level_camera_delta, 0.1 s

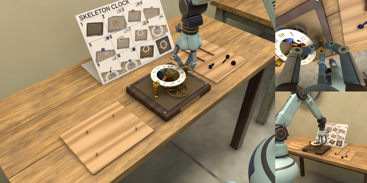R 173 656 902, 0 100 1, 99 0 -16, 22, tips 0 -18 146, 18 5 146, -15 12 147. Base. Camera 758, -2 66 75, 100 3 0

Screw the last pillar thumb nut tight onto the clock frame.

R500499500500501500510t500494500i504506500m494502500 B500500500
